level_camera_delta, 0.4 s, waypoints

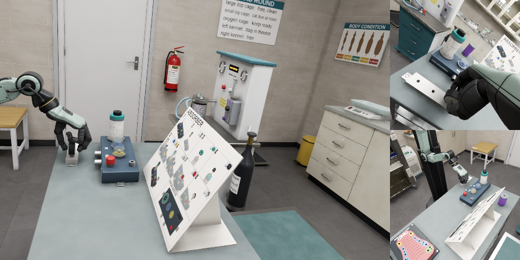R -393 463 944, 0 100 0, 95 0 32, 32, tips 20 32 148, 30 84 149, 8 82 149, -13 49 80. Base. Camera 524, 5 33 94, 99 -15 0

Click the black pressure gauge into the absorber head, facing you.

R500500500500500500495t500503501i500495501m500496500r500499500 B500500500
